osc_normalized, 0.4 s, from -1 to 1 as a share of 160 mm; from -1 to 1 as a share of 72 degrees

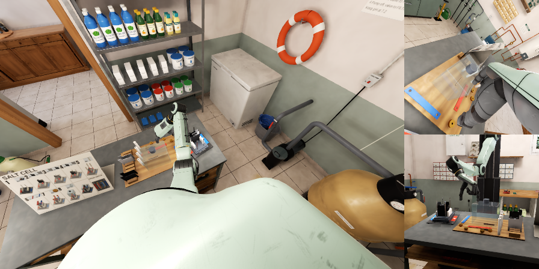R 628 -207 181, 21 -5 -98, 18 98 -1, 64, tips 20 -1 149, 19 113 150, 8 53 90, -13 48 80. Base. Camera 84 -49 940, 43 -39 -82, -67 -74 0

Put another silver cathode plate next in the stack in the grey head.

[0.243, 0.507, -0.002, 0.001, 0.017, -0.026, -0.12, 0.000, 0.000, 0.000, 0.000, 0.000, 0.000, 0.000, 0.000, 0.000, 0.000, 0.000, 0.000, 0.000, 0.000, 0.000]
